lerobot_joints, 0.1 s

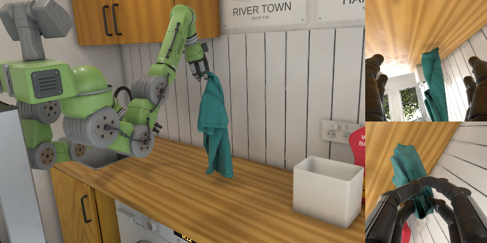R joints -12 59 72 13 104 165 82, 636 -81 1383, 41 8 -91, 74 55 39, 0, tips 18 -3 147, 18 6 148, -18 5 147, -18 -11 148. L joints 24 -17 82 55 102 -133 -125, 542 194 1102, 38 -68 -63, 93 27 27, 126, tips 18 74 147, 18 -74 147, -18 -74 147, -18 74 147. Torso joints 754. Base. Camera -300 -1005 1567, 64 72 -27, 74 -67 -8
{"right_j1.pos": -12.1, "right_j2.pos": 58.5, "right_j3.pos": 72.0, "right_j4.pos": 12.8, "right_j5.pos": 103.8, "right_j6.pos": 165.2, "right_j7.pos": 82.0, "right_grip.pos": 0, "right_thumb_x.pos": 18.4, "right_thumb_y.pos": -2.9, "right_thumb_z.pos": 147.1, "right_index_x.pos": 18.4, "right_index_y.pos": 6.3, "right_index_z.pos": 147.7, "right_middle_x.pos": -18.4, "right_middle_y.pos": 5.0, "right_middle_z.pos": 146.9, "right_ring_x.pos": -18.4, "right_ring_y.pos": -10.7, "right_ring_z.pos": 148.1, "left_j1.pos": 24.5, "left_j2.pos": -17.3, "left_j3.pos": 82.2, "left_j4.pos": 55.1, "left_j5.pos": 102.0, "left_j6.pos": -132.7, "left_j7.pos": -124.8, "left_grip.pos": 100, "left_thumb_x.pos": 18.4, "left_thumb_y.pos": 74.0, "left_thumb_z.pos": 146.6, "left_index_x.pos": 18.4, "left_index_y.pos": -74.1, "left_index_z.pos": 146.5, "left_middle_x.pos": -18.4, "left_middle_y.pos": -74.1, "left_middle_z.pos": 146.5, "left_ring_x.pos": -18.4, "left_ring_y.pos": 74.1, "left_ring_z.pos": 146.5, "t1.pos": 753.6, "forward.pos": 0.0, "left.pos": 0.0, "turn_left.pos": 0.0}

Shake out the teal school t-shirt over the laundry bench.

{"right_j1.pos": -12.1, "right_j2.pos": 58.5, "right_j3.pos": 72.1, "right_j4.pos": 12.9, "right_j5.pos": 103.8, "right_j6.pos": 165.2, "right_j7.pos": 82.1, "right_grip.pos": 0, "right_thumb_x.pos": 18.4, "right_thumb_y.pos": 23.4, "right_thumb_z.pos": 130.9, "right_index_x.pos": 18.4, "right_index_y.pos": -31.1, "right_index_z.pos": 122.4, "right_middle_x.pos": -18.4, "right_middle_y.pos": -30.5, "right_middle_z.pos": 122.7, "right_ring_x.pos": -18.4, "right_ring_y.pos": 28.1, "right_ring_z.pos": 122.9, "left_j1.pos": 24.5, "left_j2.pos": -17.3, "left_j3.pos": 82.2, "left_j4.pos": 55.1, "left_j5.pos": 102.0, "left_j6.pos": -132.7, "left_j7.pos": -124.8, "left_grip.pos": 100, "left_thumb_x.pos": 18.4, "left_thumb_y.pos": 74.0, "left_thumb_z.pos": 146.6, "left_index_x.pos": 18.4, "left_index_y.pos": -74.1, "left_index_z.pos": 146.5, "left_middle_x.pos": -18.4, "left_middle_y.pos": -74.1, "left_middle_z.pos": 146.5, "left_ring_x.pos": -18.4, "left_ring_y.pos": 74.1, "left_ring_z.pos": 146.5, "t1.pos": 753.6, "forward.pos": 0.1, "left.pos": 0.2, "turn_left.pos": 0.0}
